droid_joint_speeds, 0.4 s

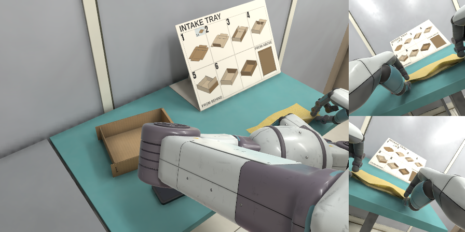R joints 86 93 -123 133 -52 -58 133, 463 -426 26, 57 1 -82, 81 -15 56, 0, tips 20 46 152, 25 67 154, 9 54 84. L joints 90 1 -118 116 -10 -111 117, 487 -231 25, 55 -13 -82, -83 3 -56, 0, tips 22 -45 152, 25 -72 153, 9 -54 83. Torso joints 467. Base. Camera 164 459 710, 58 -50 -65, -66 -75 -1

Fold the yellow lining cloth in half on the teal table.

[0.00, 0.03, 0.00, 0.02, 0.00, 0.01, -0.01, 0.78, 0.002, -0.034, 0.000, -0.001, 0.021, -0.002, 0.000, 0.000, 0.010, -0.11, 0.05, 0.10, 0.02, -0.12, 0.00, -0.15, 0.81, -0.002, 0.023, 0.001, -0.002, -0.011, 0.001, 0.000, 0.001, 0.008, 0.001, 0.000, 0.000, 0.000]
